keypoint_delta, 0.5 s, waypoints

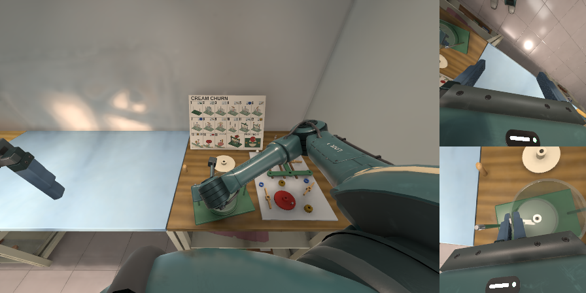R -45 482 310, -15 81 56, 97 1 24, 7. L -323 210 108, 0 100 0, -91 0 -42, 110. Base. Camera 1440, 0 66 75, 100 0 0

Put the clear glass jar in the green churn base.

R500511499507501502495500499 L500500499 B500500500
